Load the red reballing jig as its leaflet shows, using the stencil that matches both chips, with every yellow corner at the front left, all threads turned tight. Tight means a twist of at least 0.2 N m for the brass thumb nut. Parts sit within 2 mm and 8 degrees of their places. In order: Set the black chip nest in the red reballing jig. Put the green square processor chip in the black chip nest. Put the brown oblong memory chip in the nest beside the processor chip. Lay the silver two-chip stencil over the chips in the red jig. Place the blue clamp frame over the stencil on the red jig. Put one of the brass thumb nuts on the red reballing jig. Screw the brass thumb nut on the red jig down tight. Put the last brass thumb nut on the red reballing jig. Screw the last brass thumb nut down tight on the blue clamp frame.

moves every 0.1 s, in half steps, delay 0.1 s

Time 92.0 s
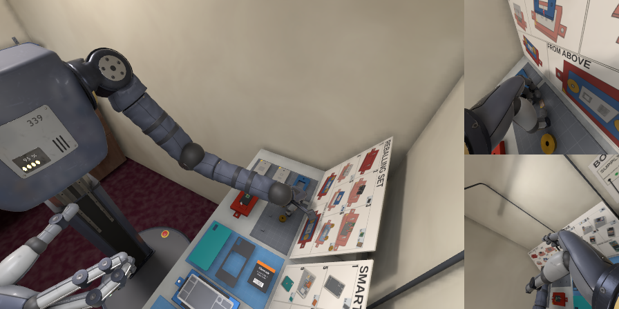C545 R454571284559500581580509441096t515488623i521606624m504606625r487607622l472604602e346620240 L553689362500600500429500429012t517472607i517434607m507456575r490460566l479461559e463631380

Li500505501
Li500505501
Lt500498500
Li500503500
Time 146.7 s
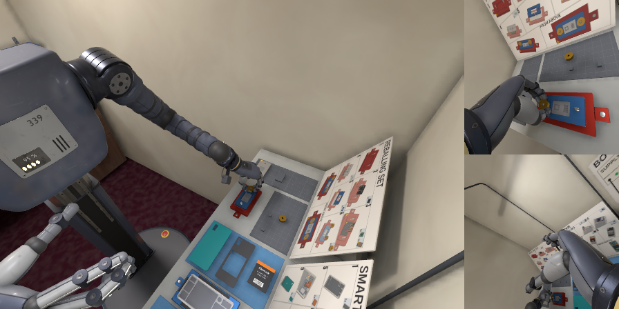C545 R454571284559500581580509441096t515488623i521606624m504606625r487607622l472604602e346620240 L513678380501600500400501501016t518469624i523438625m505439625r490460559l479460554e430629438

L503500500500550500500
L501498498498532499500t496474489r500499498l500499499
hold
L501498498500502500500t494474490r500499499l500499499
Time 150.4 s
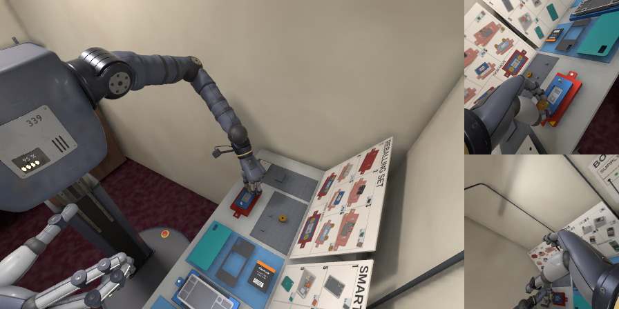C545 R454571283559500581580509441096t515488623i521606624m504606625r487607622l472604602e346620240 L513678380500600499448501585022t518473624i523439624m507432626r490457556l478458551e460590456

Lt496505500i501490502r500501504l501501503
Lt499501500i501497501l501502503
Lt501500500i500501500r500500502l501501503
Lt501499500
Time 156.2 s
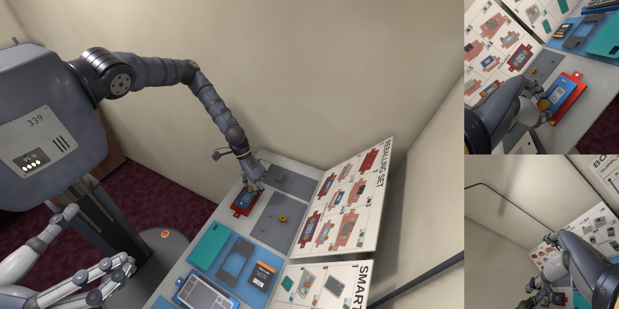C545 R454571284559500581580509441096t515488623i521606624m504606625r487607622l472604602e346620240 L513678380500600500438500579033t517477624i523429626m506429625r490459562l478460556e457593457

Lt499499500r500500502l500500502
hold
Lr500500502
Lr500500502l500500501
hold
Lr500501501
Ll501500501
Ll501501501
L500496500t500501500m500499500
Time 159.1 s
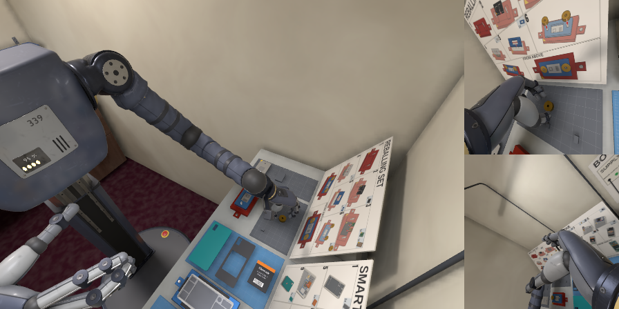C545 R454571284559500581580509441096t515488623i521606624m504606625r487607622l472604602e346620240 L539679351500600500401500486033t515477624i523429626m506429625r490460566l479461560e459632406

L500512500
L500516500
L500520500
L500518500
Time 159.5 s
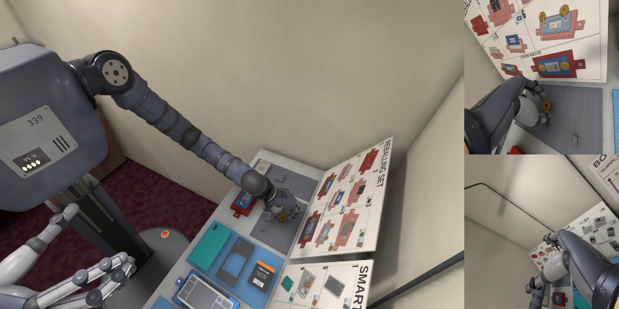C545 R454571284559500581580509441096t515488623i521606624m504606625r487607622l472604602e346620240 L540681351500600500401500486033t515477624i523429626m506429625r490460566l479461560e459633406

L500514500
hold
L500502500t500497500i500505500m500504500
L500502500t500496500i500506500m500505500
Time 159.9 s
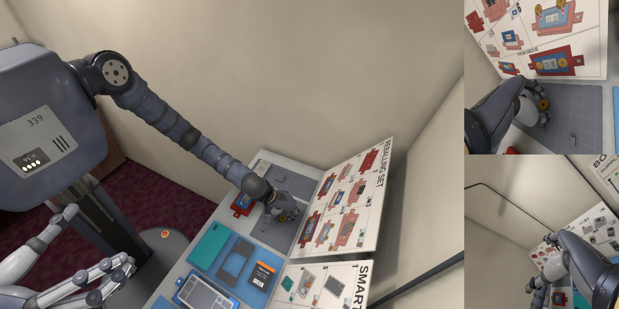C545 R454571284559500581580509441096t515488623i521606624m504606625r487607622l472604602e346620240 L540684351500600500401500486033t515477624i523429626m506429625r490460566l479461560e458633405

Li500506500m500505500
Lt499497500i500506500m500505500
Lt499497500i500506500m500505500
Lt500497500i500504499m500505500
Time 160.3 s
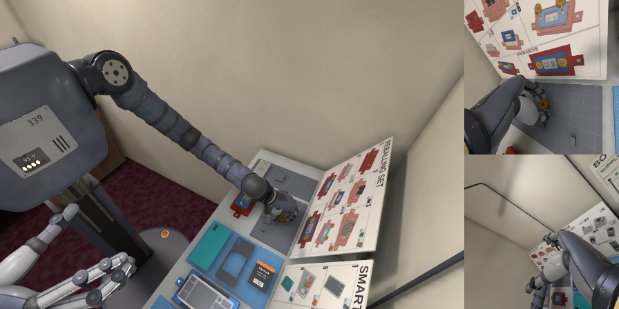C545 R454571284559500581580509441096t515488623i521606624m504606625r487607622l472604602e346620240 L540684351500600500401500486022t515473624i524436626m506435625r490460566l479461560e458633405

Lt501500500m500501500
Lt501493499i500504499m500502499r500500499l500500499
Lt501486496i499507498m500505497r500500497l500500497
Lt501482495i499509498m500507497l501500497
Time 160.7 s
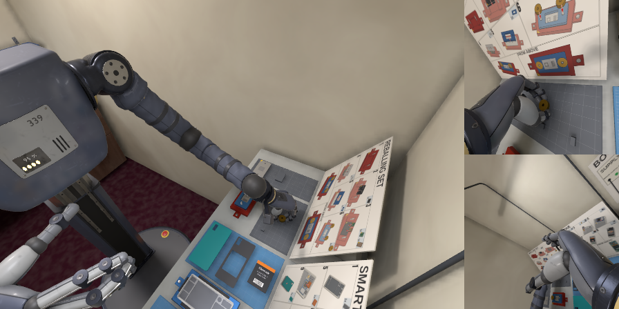C545 R454571284559500581580509441096t515488623i521606624m504606625r487607622l472604602e346620240 L540684351500600500401500486020t515473624i524438626m506437625r490460566l479461559e458633405

Li498509497r500500497
Lt501483495i498510497m499509497r500500497l501499497
hold
L500498500r500500497
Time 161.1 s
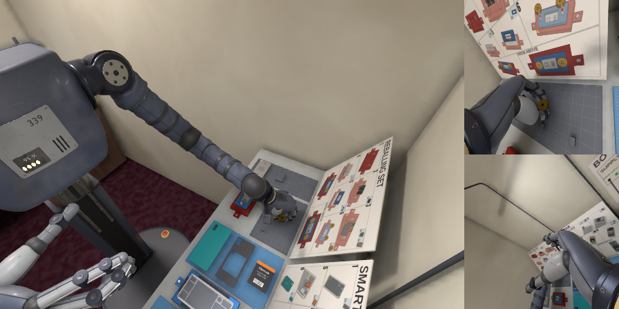C545 R454571284559500581580509441096t515488623i521606624m504606625r487607622l472604602e346620240 L540684351500600500401500486018t515471624i524440626m506437625r491460562l480461555e458633405

L500488500t502483495r500500497l500500498
L497474500
L489458505500494500500i499508497r499499497l500500498e502496514
L476450510500488500500
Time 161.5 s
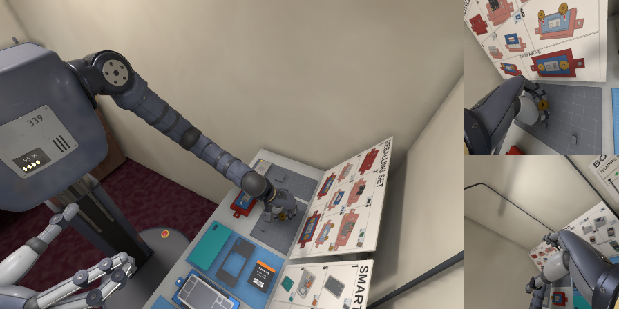C545 R454571284559500581580509441096t515488623i521606624m504606625r487607622l472604602e346620240 L539680351500600500401500485017t515472624i524440625m505438625r491460559l479460553e458633406

L456458518500480500500
L438472525500470500500r500499499l500499499
L430486526500466500500
L429496528502466501500
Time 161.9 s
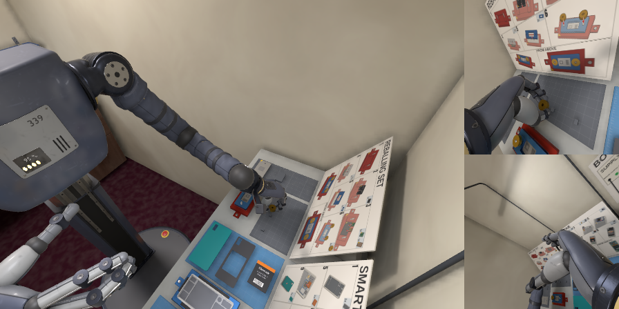C545 R454571284559500581580509441096t515488623i521606624m504606625r487607622l472604602e346620240 L528672355501600499405501467017t515472624i524440625m505438625r490459557l479460552e454634409

L429502528502466501500r500499499l500499499
L430502526502464501500e456514503
L435502525500468503500
L445502522500474500500r499498499
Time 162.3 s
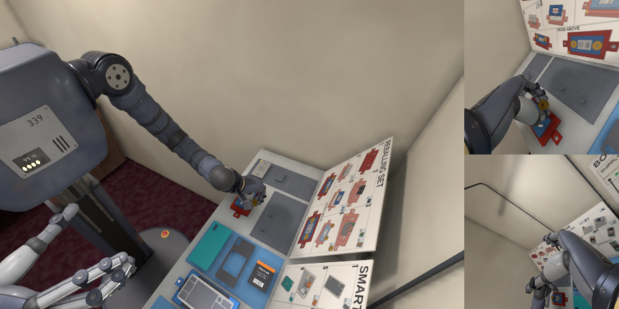C545 R454571284559500581580509441096t515488623i521606624m504606625r487607622l472604602e346620240 L513672361501600500417501444017t515471624i524440625m505438625r490458556l478458551e444638410

L457504516500478500500
L469506512502484501500
L480506508502490501500
L488506504
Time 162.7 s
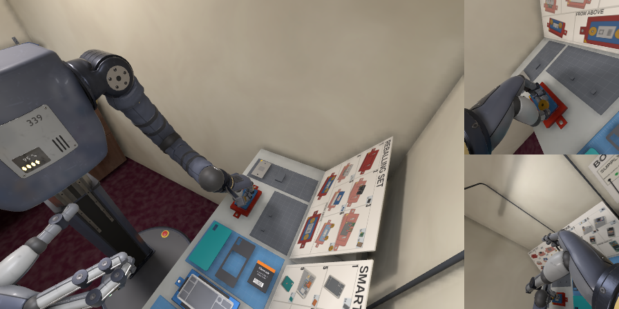C545 R454571284559500581580509441096t515488623i521606624m504606625r487607622l472604602e346620240 L504673364501600500426501433017t515471624i524440625m505438625r490457555l478458550e436640410

L494506501500498500500
hold
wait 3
L502500501
L503504500
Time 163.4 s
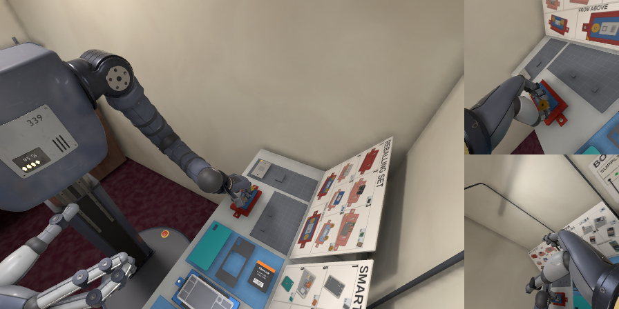C545 R454571284559500581580509441096t515488623i521606624m504606625r487607622l472604602e346620240 L503674365501600500427501432017t515471624i524440625m505438625r490457555l478458550e435641410

L503508500
L500510500
L500510500
L500512500
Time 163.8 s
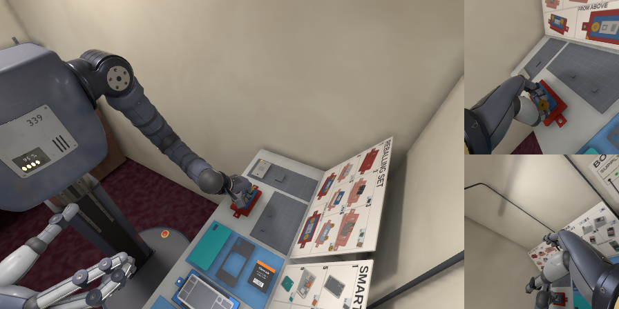C545 R454571284559500581580509441096t515488623i521606624m504606625r487607622l472604602e346620240 L504675365501600500427501432017t515471624i524441625m505438625r490457555l478458550e435641410

L500510500
L500508500
hold
hold
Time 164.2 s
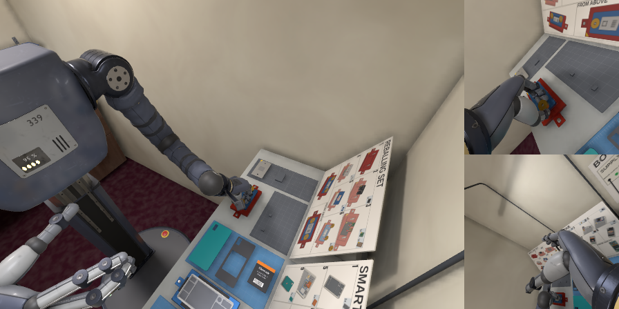C545 R454571284559500581580509441096t515488623i521606624m504606625r487607622l472604602e346620240 L504677365501600500427501432017t515472624i524441625m505438625r490457555l478458550e434641410

L500502500499516502500
L500502500500532500500
L500502500500538500500e507484549
L500500500500538500500
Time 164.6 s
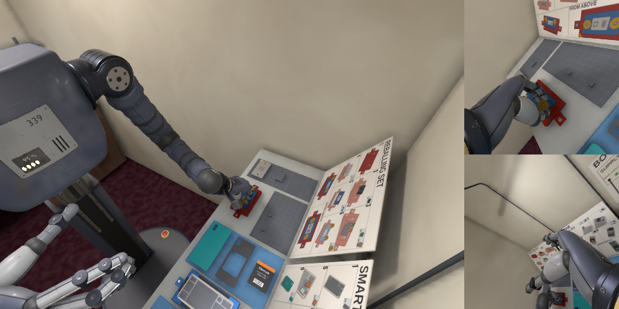C545 R454571283559500581580509441096t515488623i521606624m504606625r487607622l472604602e346620240 L504678365501600500419501441017t515472624i524441625m505438625r490457555l478458550e434640414

L501502498500538500500
L501502498500536500500t500487496i498505498m500506497
L500500500500522500500t500496499i499502500m500502499
Lt500501500i500499500m500499500
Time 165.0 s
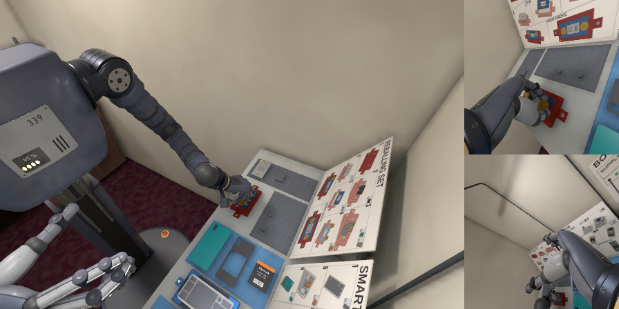C545 R454571284559500581580509441096t515488623i521606624m504606625r487607622l472604602e346620240 L504678364501600500406501466017t516472624i524441625m505438625r490457555l478458550e436636424

Lt500502500i501498500m500498500
Lt500503500i501497500m500497500
Lt500504500i500496500m500496500
Lt500505500i500492500m500494500r500502504l500501504
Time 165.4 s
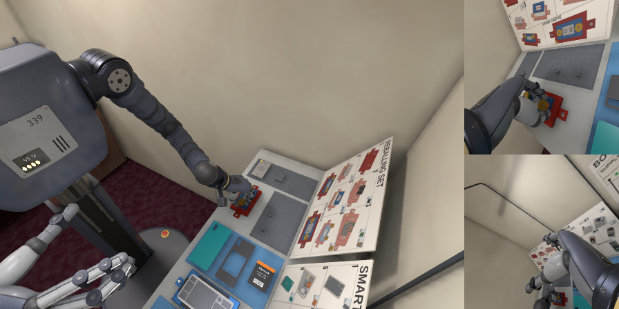C545 R454571283559500581580509441096t515488623i521606624m504606625r487607622l472604602e346620240 L504678364501600500405501469022t516474624i525438625m505436625r490457555l478458550e436635425

Lt500501500i499493500m501495500l500501503
Lr500502507l501502506
Lr500500504l500501502
Lr500500502l500500502
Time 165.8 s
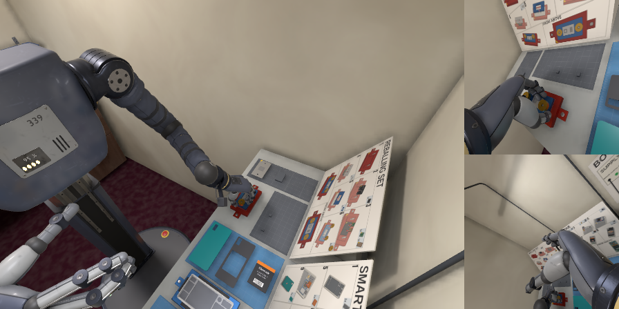C545 R454571284559500581580509441096t515488623i521606624m504606625r487607622l472604602e346620240 L504678364501600500405501469032t515477624i524430625m506430625r490459560l478460554e436635425

Lr500500502l500500502
L498498499
L490498500r500500502
L482498497r500500502l501500502
L487498484
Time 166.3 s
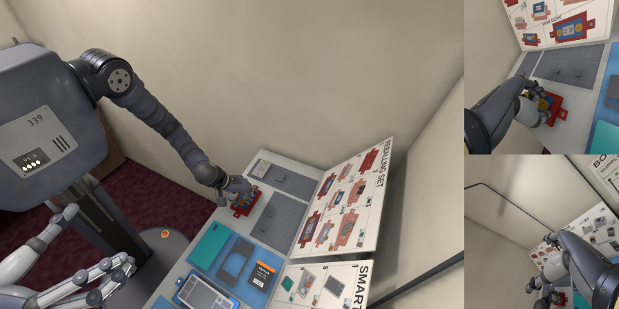C545 R454571284559500581580509441096t515488623i521606624m504606625r487607622l472604602e346620240 L503677364501600500405501469032t516477624i524430625m506430625r490459564l478460558e435635425

L496500470
L493502465r500501501
L480500469m500505499l500501500
L467500484m500508499e491504499
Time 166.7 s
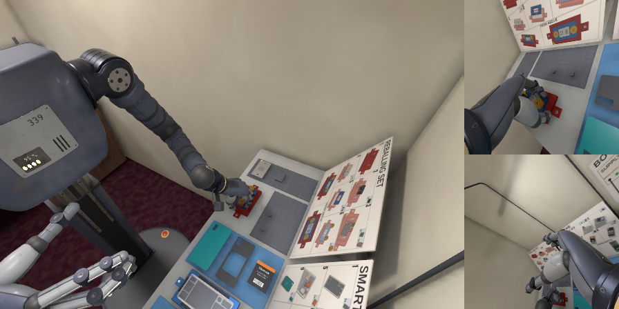C545 R454571284559500581580509441096t515488623i521606624m504606625r487607622l472604602e346620240 L501677360501600500405501468035t516477624i524430625m506424626r490459566l479460559e435637421

L461502499m500510498
L466502520m499512497
L473502538m498510497
L482504546
